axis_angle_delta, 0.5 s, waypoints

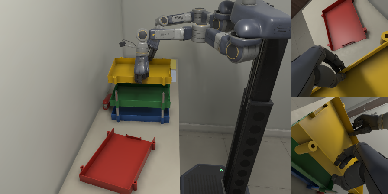R 504 -188 306, 41 4 -91, -6 100 2, 19, tips 15 30 124, 23 64 125, 6 64 125, -10 40 66, -22 39 60. L 534 49 276, 1 -34 -94, 3 -94 34, 0, tips 16 -41 124, 24 -54 125, 7 -55 126, -10 -43 56, -22 -42 51. Base. Camera 383 1202 868, 9 -85 -52, -99 -10 0

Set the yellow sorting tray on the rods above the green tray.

right position: 0.0 0.0 -1.5; rotation: 0.35 -0.84 -0.42 0.2; gripper: 0.3; thumb: 0.0 0.7 0.0; index: 0.0 -1.0 0.0; middle: 0.0 -1.0 0.0; little: 0.0 0.0 0.0
left position: -0.1 -0.1 0.2; rotation: -1.00 0.06 0.00 0.9; thumb: 0.5 -3.7 -2.1; index: -0.5 1.9 -0.9; middle: -0.2 2.1 -1.3; ring: 0.0 0.0 0.0; little: 0.0 0.0 0.0
base: 0.0 0.0 0.0
